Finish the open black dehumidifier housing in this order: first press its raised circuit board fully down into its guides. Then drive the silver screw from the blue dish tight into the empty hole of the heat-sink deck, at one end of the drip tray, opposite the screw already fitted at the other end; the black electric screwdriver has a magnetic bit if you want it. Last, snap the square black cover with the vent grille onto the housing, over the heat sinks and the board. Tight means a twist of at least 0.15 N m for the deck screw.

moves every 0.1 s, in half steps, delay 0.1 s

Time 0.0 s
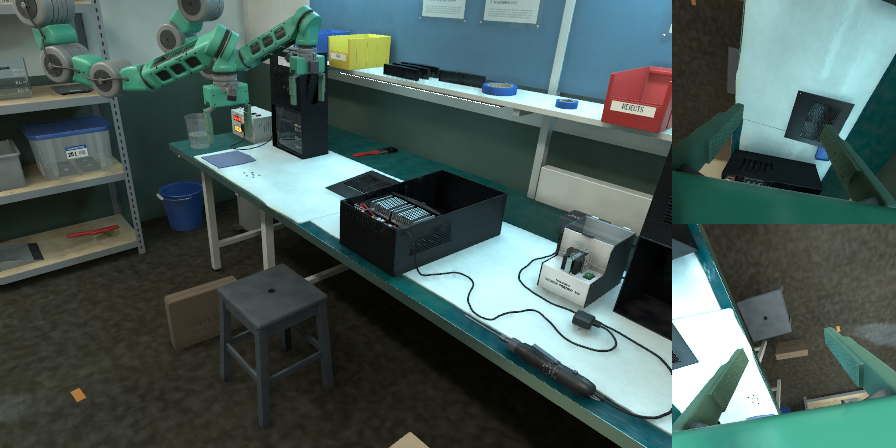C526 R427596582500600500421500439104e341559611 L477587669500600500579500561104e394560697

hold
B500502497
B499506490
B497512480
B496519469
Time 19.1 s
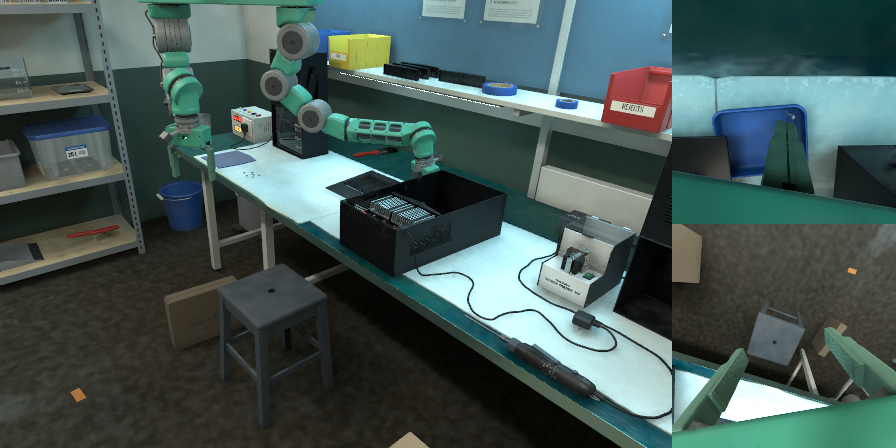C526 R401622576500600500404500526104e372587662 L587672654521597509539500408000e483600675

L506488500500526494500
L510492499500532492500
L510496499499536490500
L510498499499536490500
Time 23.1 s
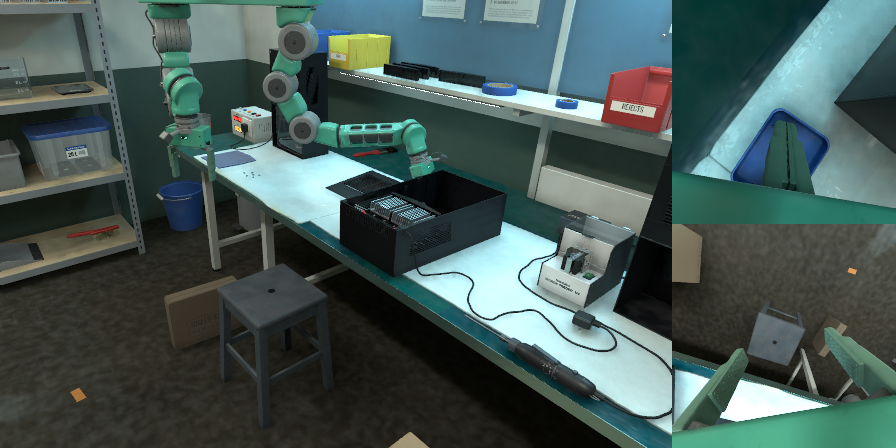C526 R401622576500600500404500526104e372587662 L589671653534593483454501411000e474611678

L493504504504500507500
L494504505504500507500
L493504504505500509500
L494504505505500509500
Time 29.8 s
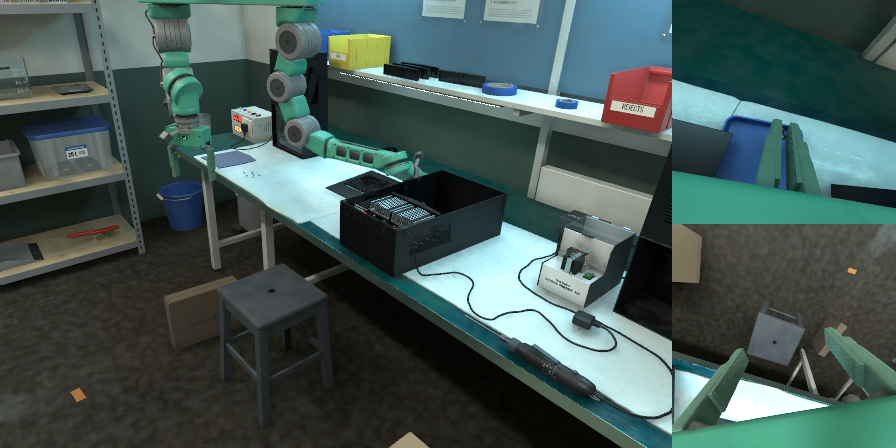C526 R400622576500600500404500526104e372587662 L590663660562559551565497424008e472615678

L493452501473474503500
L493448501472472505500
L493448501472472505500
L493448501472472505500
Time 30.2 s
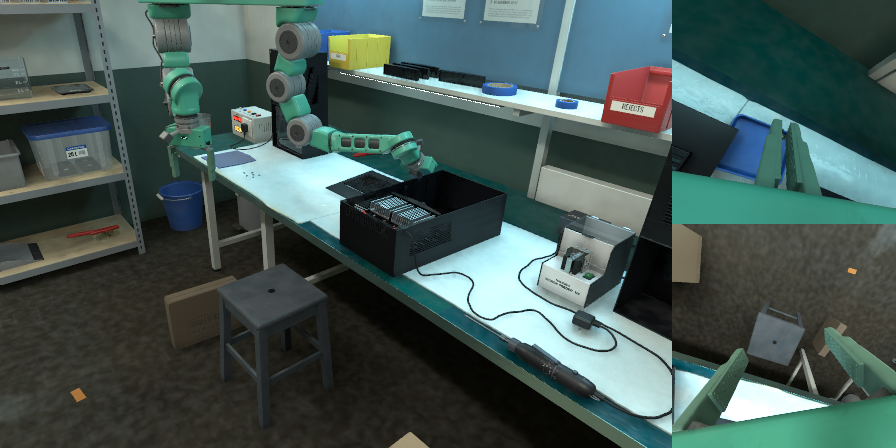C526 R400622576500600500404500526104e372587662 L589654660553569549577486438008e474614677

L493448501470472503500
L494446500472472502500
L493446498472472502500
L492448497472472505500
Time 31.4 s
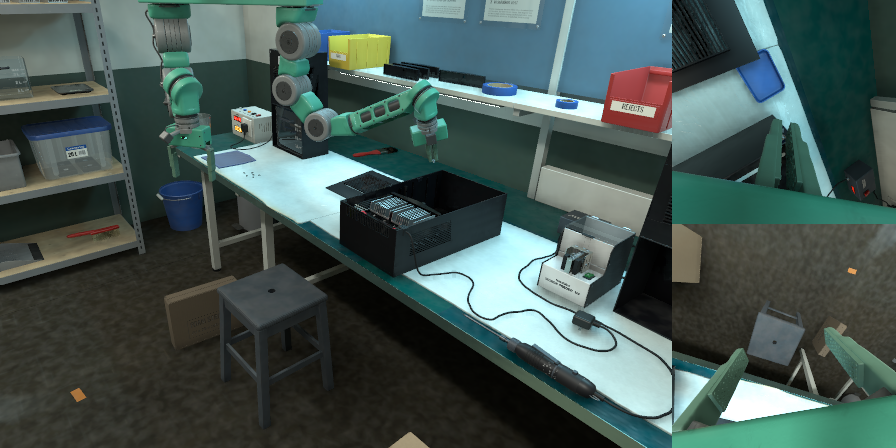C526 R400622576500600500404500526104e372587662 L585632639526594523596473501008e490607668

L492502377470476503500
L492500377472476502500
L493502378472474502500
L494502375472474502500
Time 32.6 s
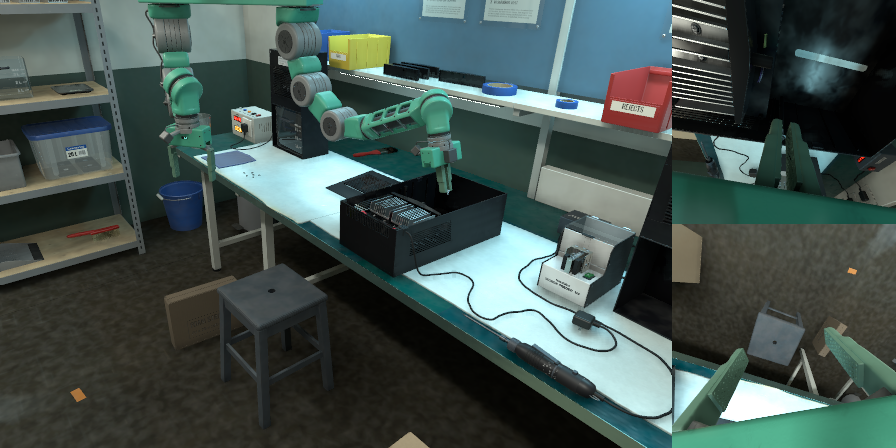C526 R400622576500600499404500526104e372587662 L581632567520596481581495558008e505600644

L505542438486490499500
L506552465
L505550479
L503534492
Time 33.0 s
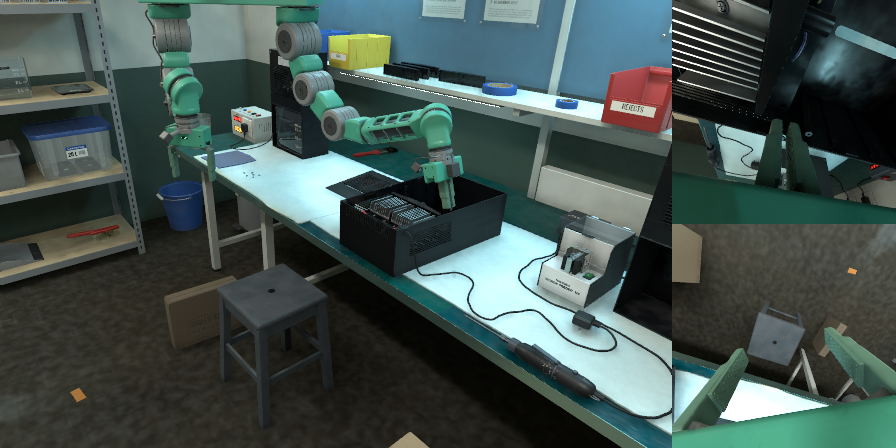C526 R400622576500600500404500526104e372587662 L581640555521595475577500564008e506598640

hold
hold
L501500501500498500500
hold
hold
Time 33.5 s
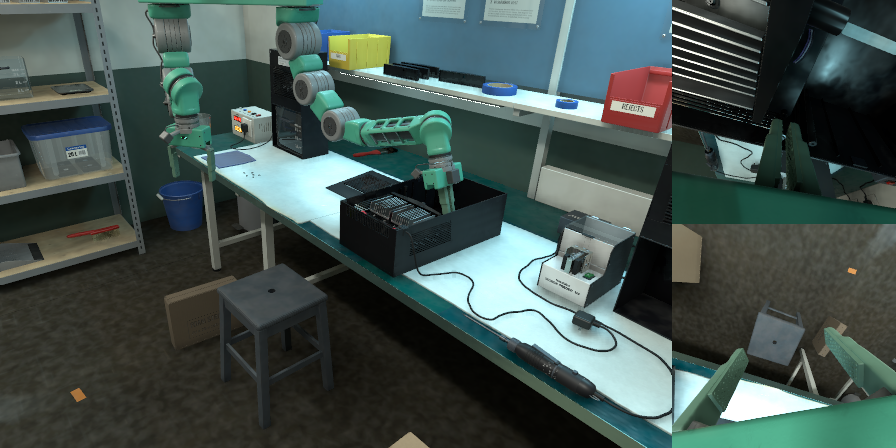C526 R400622576500600500404500526104e372587662 L582643555521594475577500564008e505598640

hold
L500510500503502497500
L500520503505502493500
L499524501506502492500
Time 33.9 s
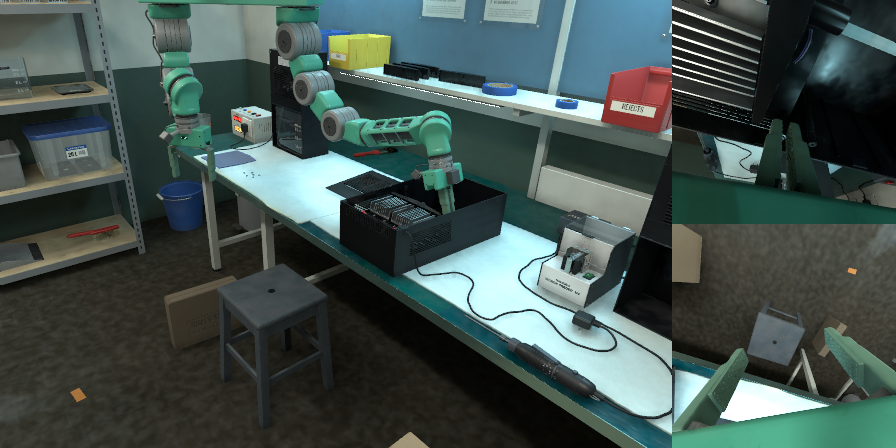C526 R401622576500600500404500526104e372587662 L582644555522594476577498564008e505598640

L497520503
L500514500503500497500
L501510501
L500508500
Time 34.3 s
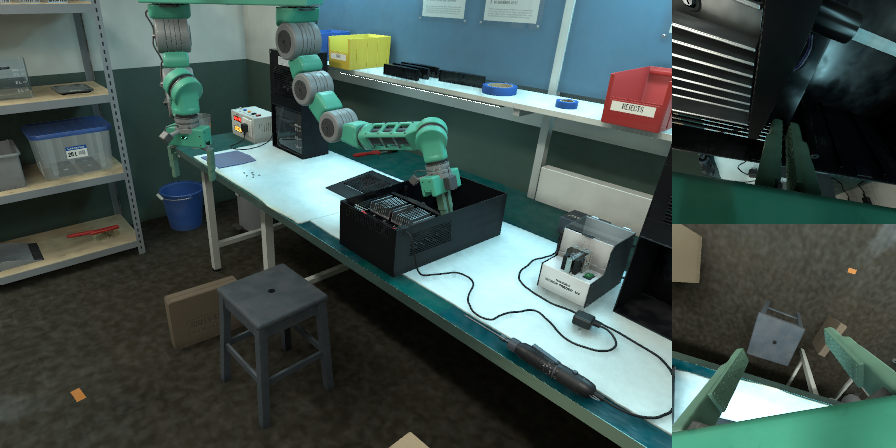C526 R400622576500600500404500526104e372587662 L582648555525594478577494563008e504599640

L500506500
hold
L500500500
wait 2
L500504500
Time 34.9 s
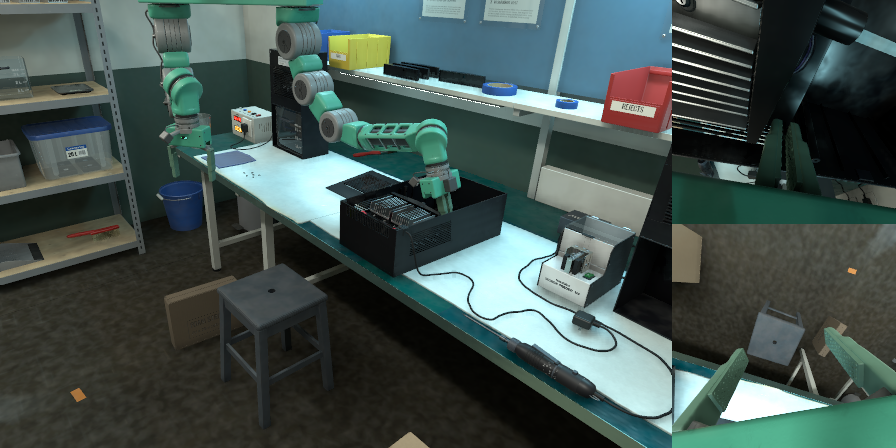C526 R400622576500600500404500526104e372587662 L582648555525594478577494563008e504600640

L500506500500502500500
L500506500500508500500
L500506500500514500500
L501506501500518500500
L500500500500522500500
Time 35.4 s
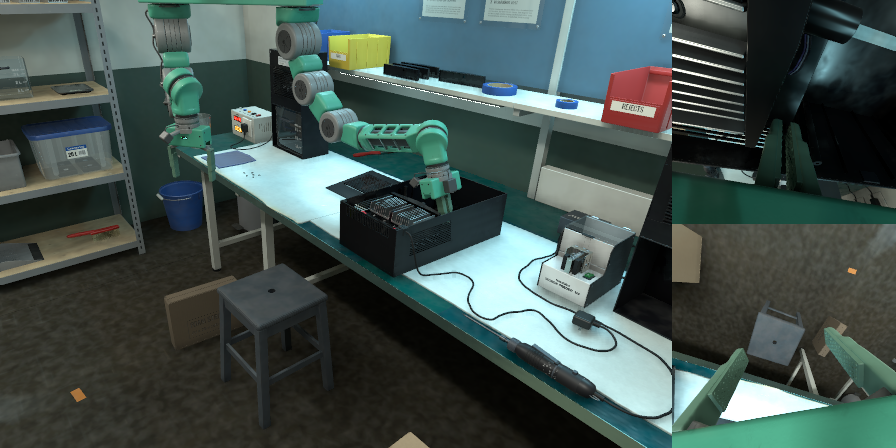C526 R400622576500600500404500526104e372587662 L582649555524594477581494559008e504600640

L501500501500524500500
L500500500500526500500
L500500500500526500500
L500500500500526500500
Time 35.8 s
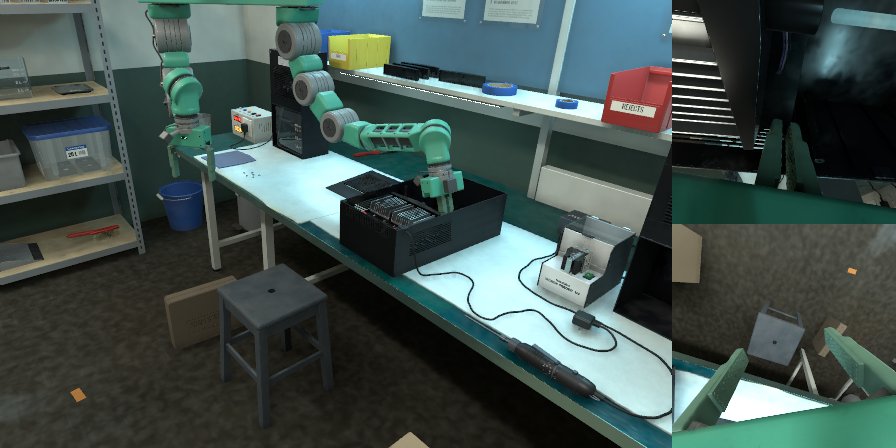C526 R400622576500600500404500526104e372587662 L582649555520594473589494545008e505600641

L500500500500526500500
L500500500500524500500
L501500499500522500500
L501500499500518500510
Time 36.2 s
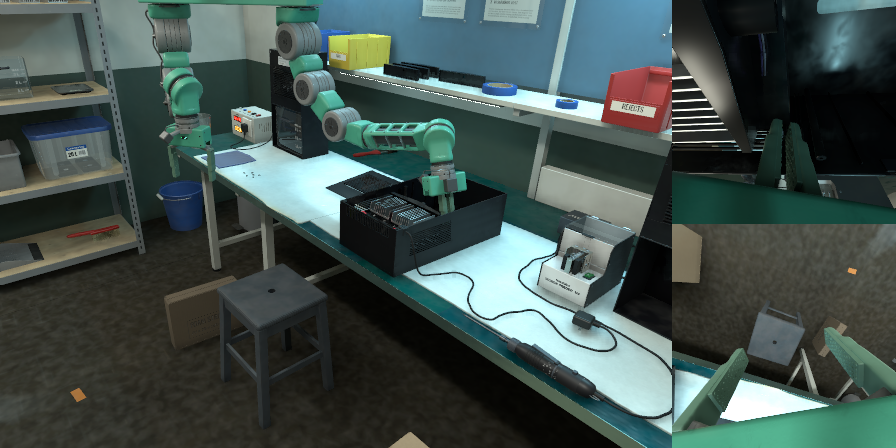C526 R400622576500600500404500526104e372587662 L582649555515594470595494530008e506599641

L500500500501512499507
hold
L500500500
hold
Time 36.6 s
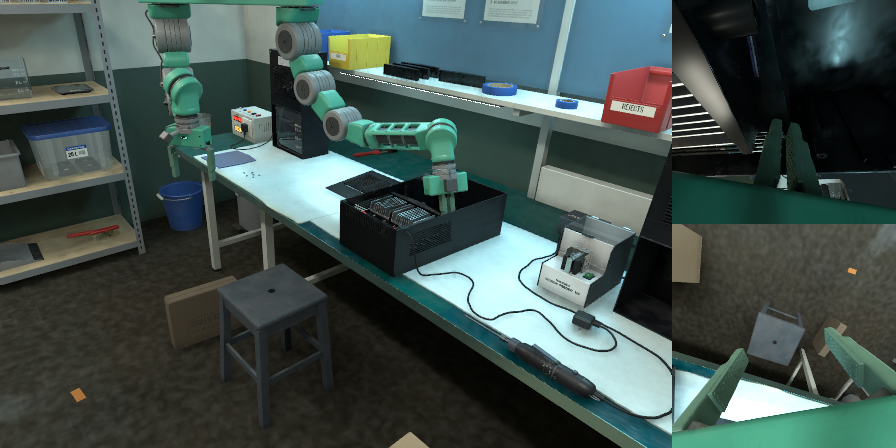C526 R400622576500600500404500526104e372587662 L582649555513594470597494523012e507599641

hold
L500498500
L497484503
L495466507
L491448511
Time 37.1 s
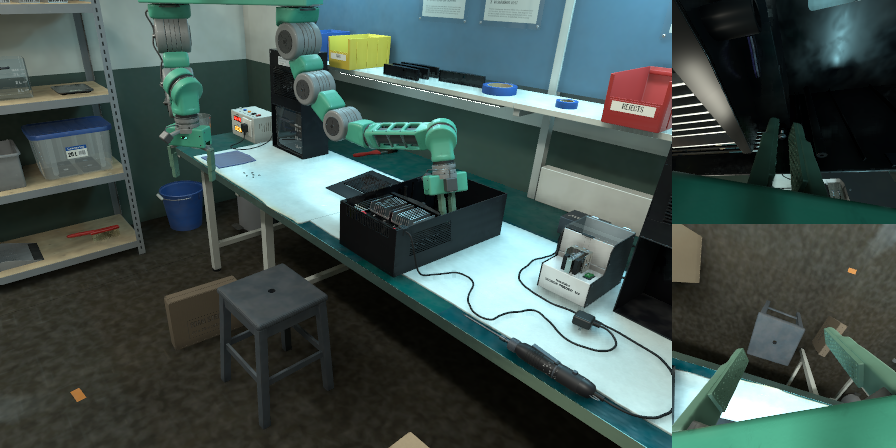C526 R400622576500600500404500526104e372587662 L582649555513594470597494523015e507599641

L487436515499500501521
L474422510
L462410500500500500500
L451408485
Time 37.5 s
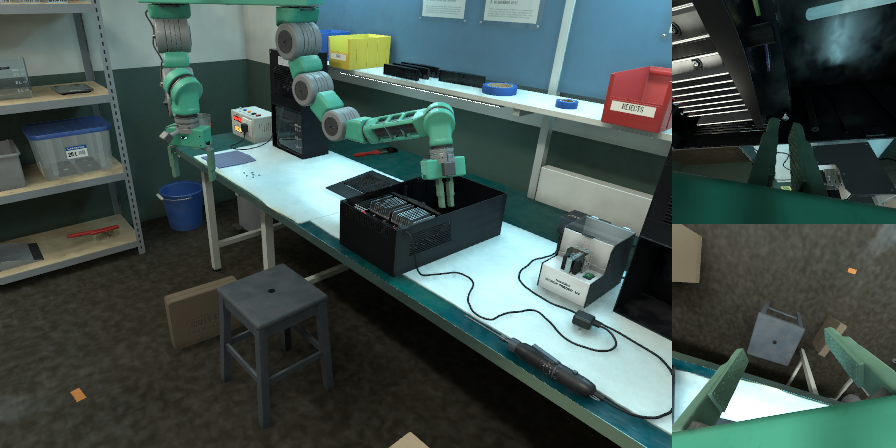C526 R400622576500600500404500526104e372587662 L579637558513594469597494523015e506599643

L449414477
L456432478
L465450483
L481474491
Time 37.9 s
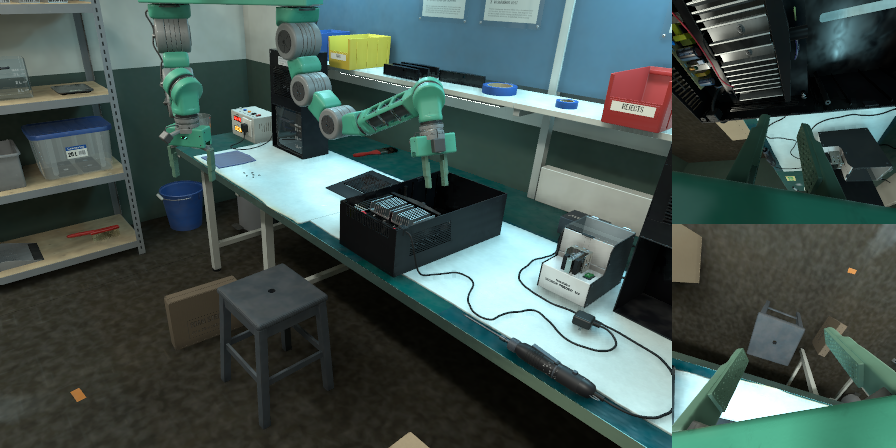C526 R400622576500600500404500526104e372587662 L570620555514594469597494523036e504597640

hold
hold
hold
B501499497
B506495487
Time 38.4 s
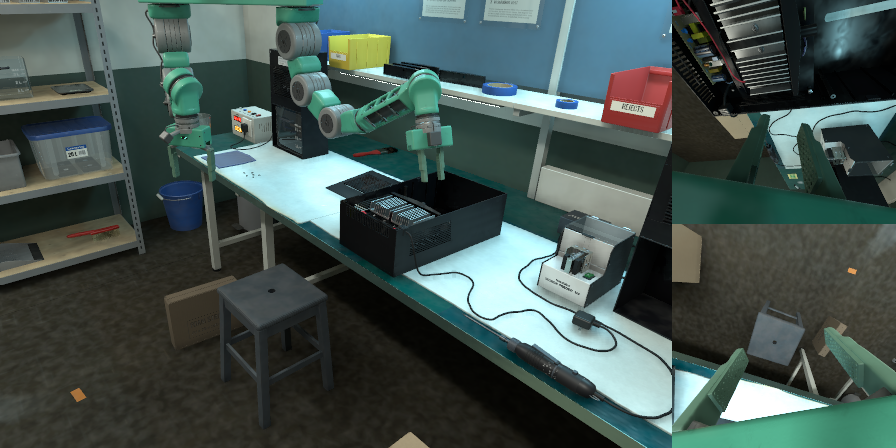C526 R400622576500600500404500526104e372587662 L567617553513594469597494523036e503596639

B512491473
B519486458
B525483446
B530481436
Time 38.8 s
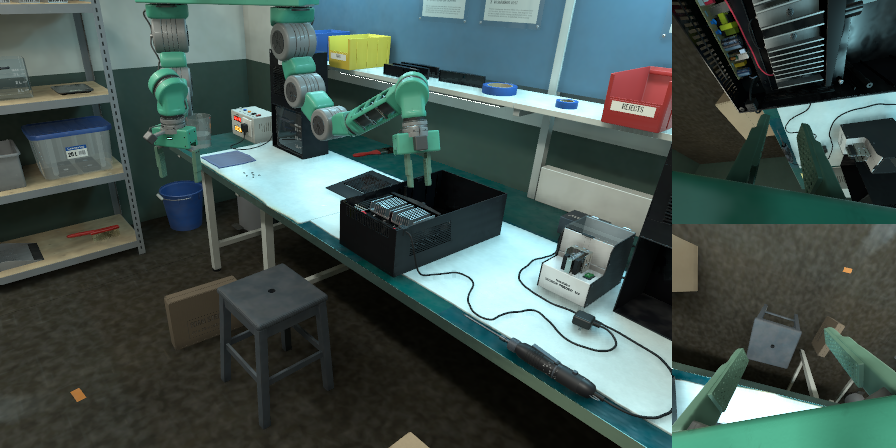C526 R388622574500600500406500533104e365587661 L553617539511594468599494516036e495596629

B534480430
B538480426
B539482425
B538484428
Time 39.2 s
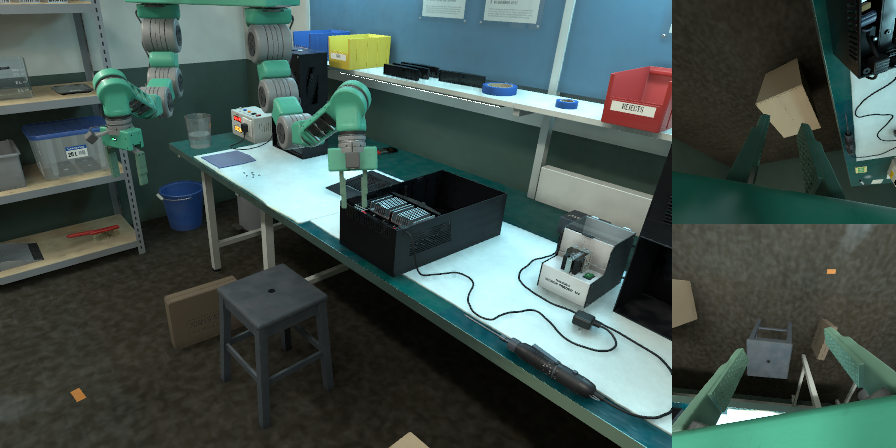C526 R351622570500600500414500552104e347587661 L506617503504594467600494496036e467596603

B535486434
B531488442
B525491453
B518493466
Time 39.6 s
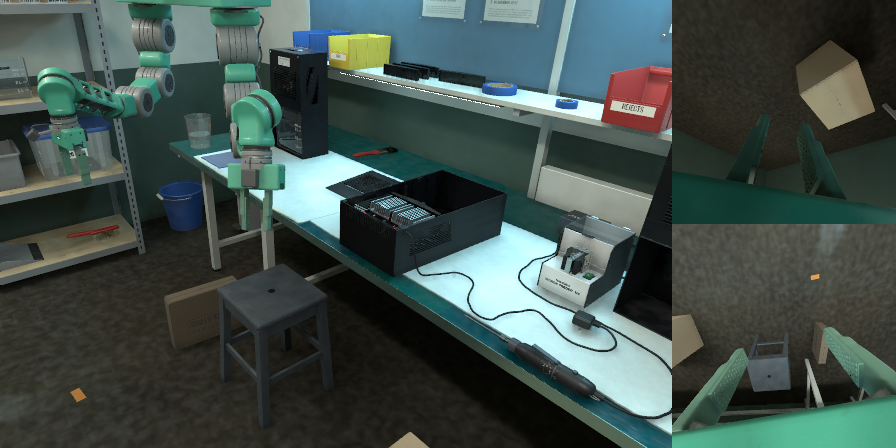C526 R316622572500600500426500568104e330587661 L454617475498594467597494476036e437596581

B511496480
hold
hold
hold
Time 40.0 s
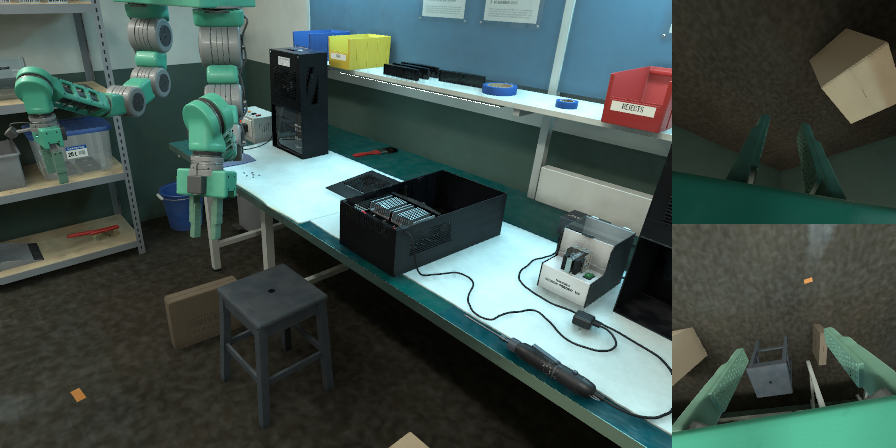C526 R304622574500600500431500573104e325587662 L435617468496594467595494469036e425596575

L500500500
hold
hold
hold
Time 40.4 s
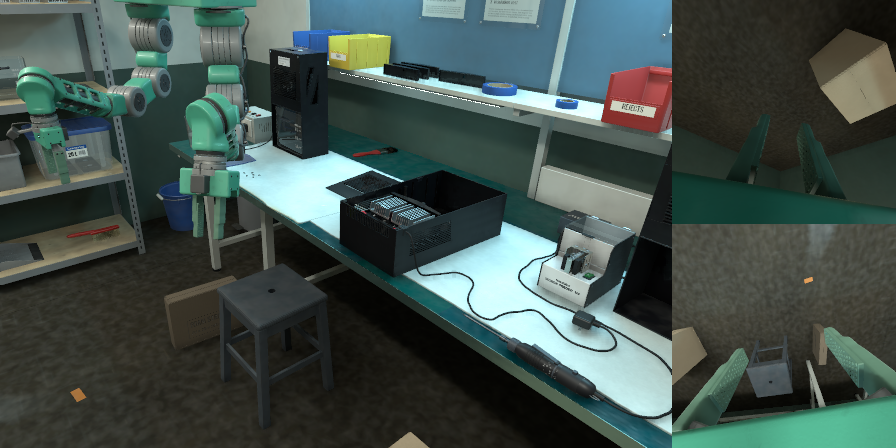C526 R305622574500600500431500572104e325587662 L436617468495594467595494470036e426596575

L520500492499506493500
L542500486498514486500
L565500478495522477500
L577498475495528474500
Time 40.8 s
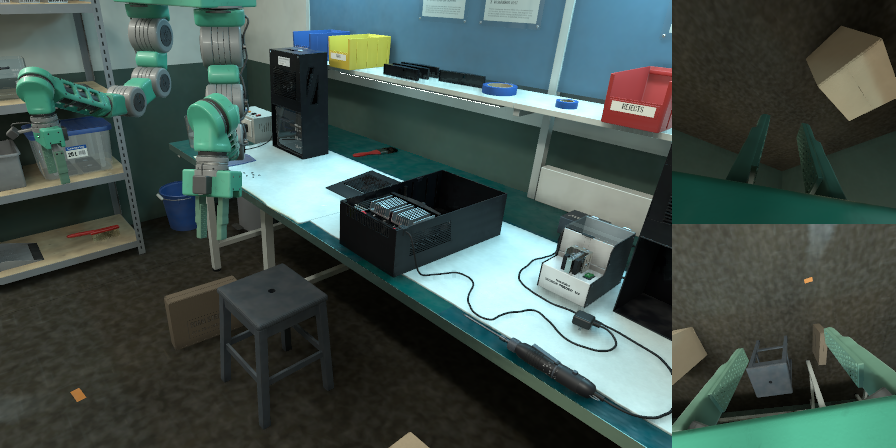C526 R305622574500600500431500572104e325587662 L440617467498594466593490466036e426595574

L585498474495530472500
L586494475495530472500
L586494478496530469500
L587496482498530469500
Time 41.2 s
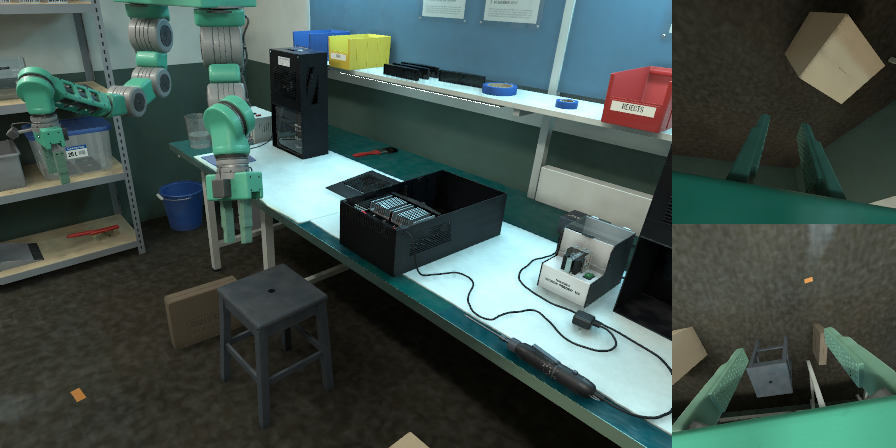C526 R305622574500600500431500572104e325587662 L455617462508593463582473449036e430592571

L586494484501528469500
L586492484501528469500
L584488485501528469500
L584490488503528468500
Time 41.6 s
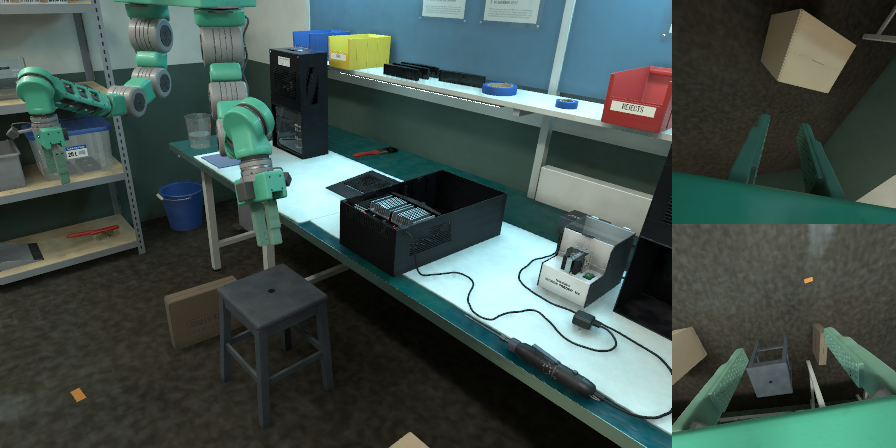C526 R305622574500600500431500572104e325587662 L472615459519590460563458435036e434590569

L584490491504528469500
L584488491506528468500
L582486492507528469500
L582486495508526468500
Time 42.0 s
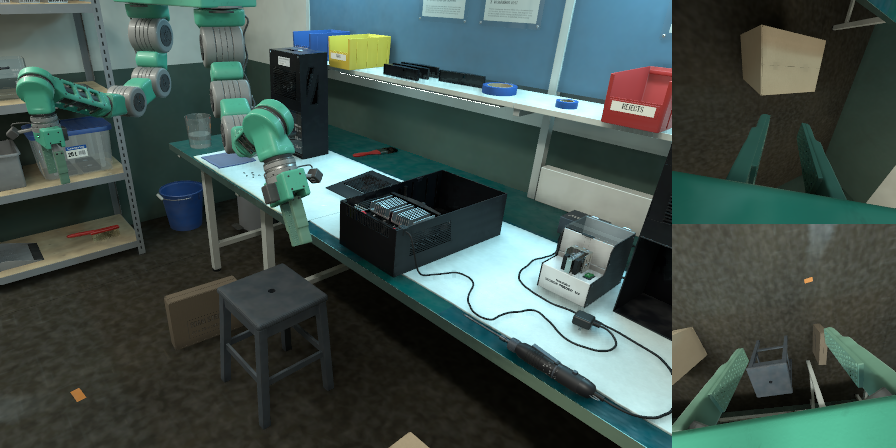C526 R305622574500600500431500572104e325587662 L488613457530586458539449424036e439587568

L582486498508526468500
L581486499510526469500
L579484500510526469500
L578484502511526468500
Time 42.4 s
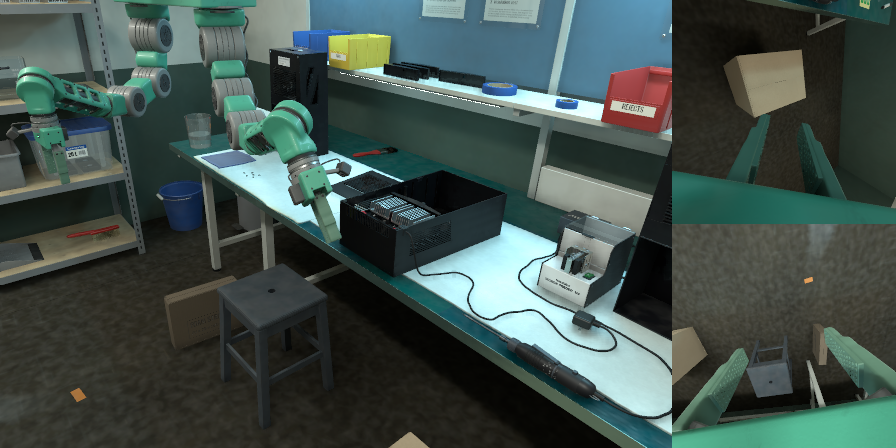C526 R305622574500600500431500572104e325587662 L504611456540581457514448416036e443584567

L576484503513526469500
L575484504514526468500
L576480506514524468500
L575482507515524469500
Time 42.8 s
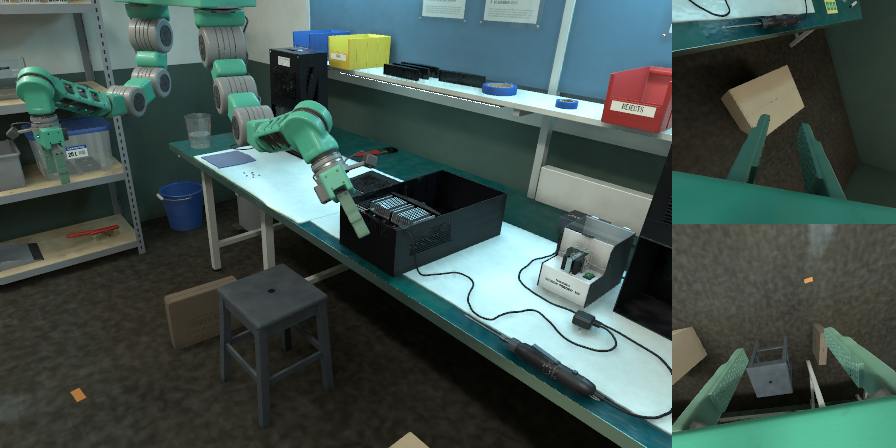C526 R305622574500600500431500572104e325587662 L519608456548576456488455411036e447581567

L573480509515524469500
L572482510515524469500
L570480511517522468500
L569480513518522470500
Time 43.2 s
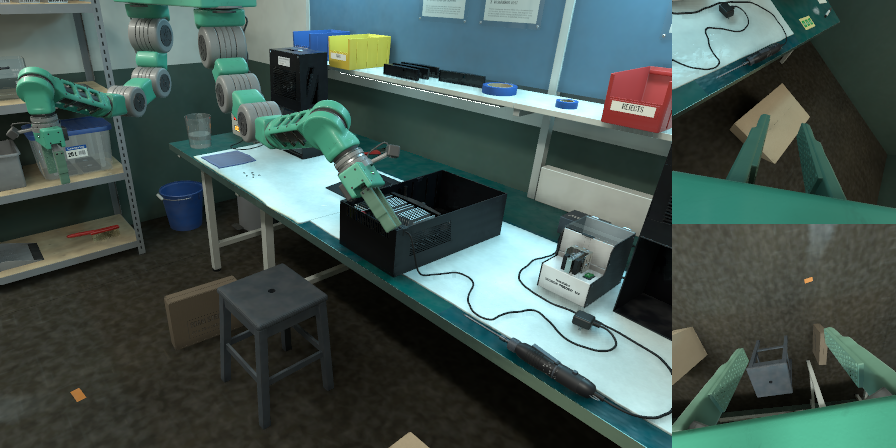C526 R305622574500600500431500572104e325587662 L534604458556569455466470411036e452579567

L569476513518522470500
L569480515520522471500
L566480518521522470500
L563480518521520470500
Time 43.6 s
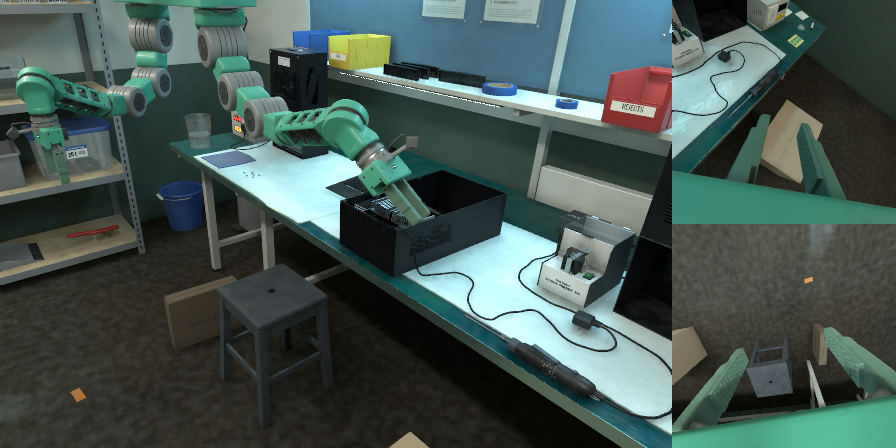C526 R305622574500600500431500572104e325587662 L545600460562564454450487414036e456576567

L563478518521520470500
L563476518521520470500
L560478521522520471500
L559478522522518471500
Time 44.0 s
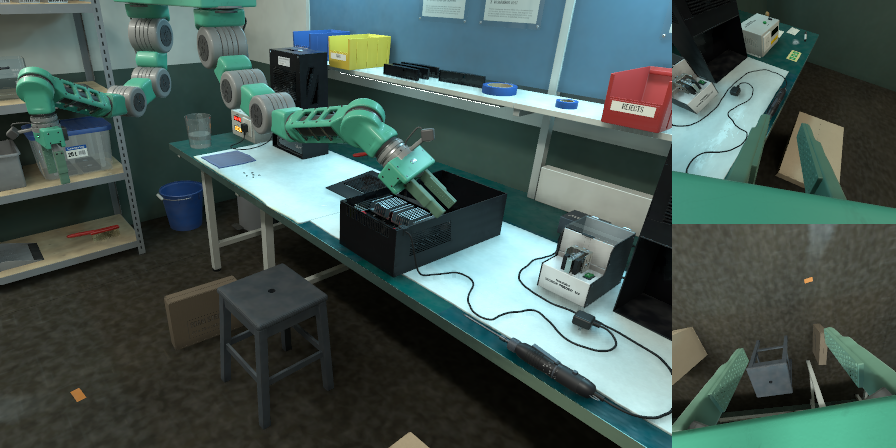C526 R305622574500600500431500572104e325587662 L559596464568556454437513423036e460573568

L557478523524518470500
L557478523524518470500
L553476522524516470500
L550478522522514474500
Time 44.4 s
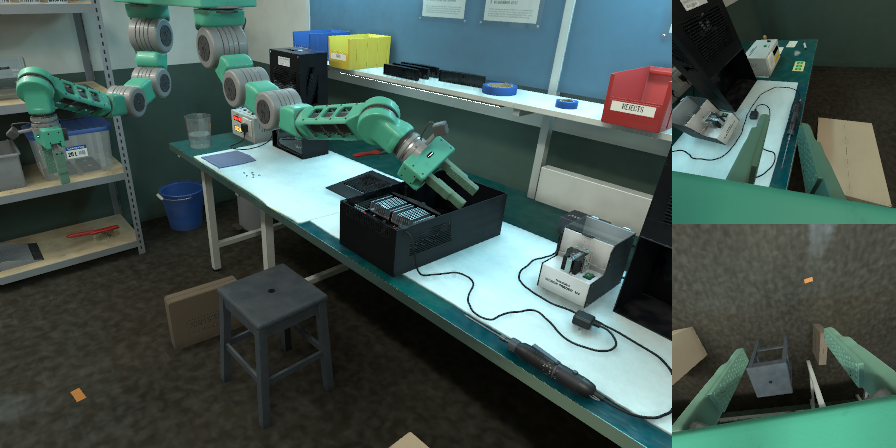C526 R305622574500600500431500572104e325587662 L571592468573550454433538436036e464571570

L540482520518512478500
L531486515515510484500
hold
hold
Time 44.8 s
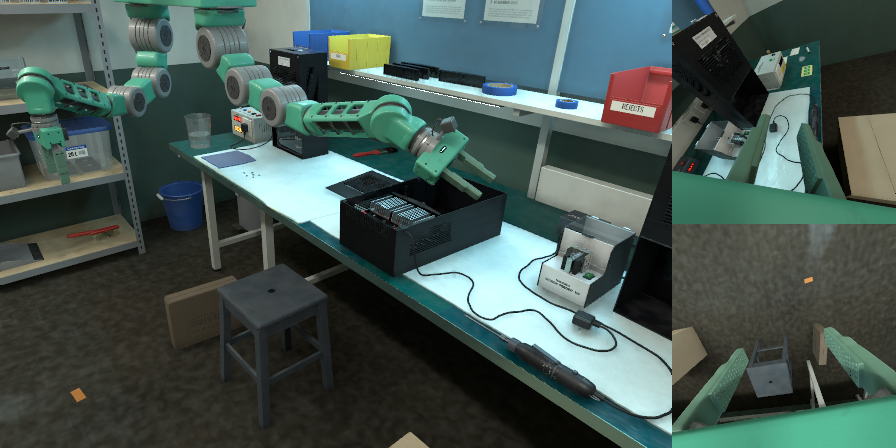C526 R305622574500600500431500572104e325587662 L579588472577544453436556447036e467569571

hold
hold
hold
R500502500 L500502500
R500508500e500508500 L500508500e499512501
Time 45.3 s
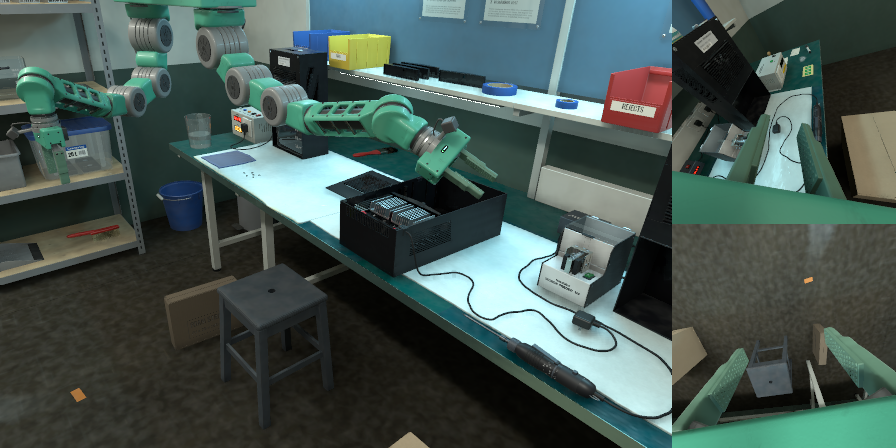C526 R305622574500600500431500572104e325587662 L580588472577544453436557449036e467569571

R500516500e500518500 L501518501e499522501
R500528500e500528500 L501528501e499530501
R500536500e500536500 L500534500e500536500
R500544500e500544500 L500542500e499544501
